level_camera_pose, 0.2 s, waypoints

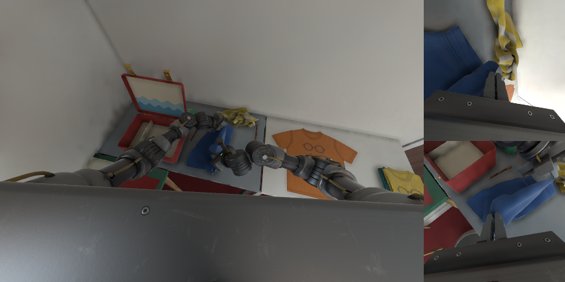R 15 641 275, -39 79 47, 69 -9 72, 5. L 77 706 510, 63 67 40, 57 -74 36, 2. Base. Head 3 61. Camera 802, 0 88 48, 100 0 0
R504660319461579547569491572005 L519676377563567540557426536002 B500500500 E500500

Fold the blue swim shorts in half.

R499664320462580547571493570006 L517678378562569539558427536000
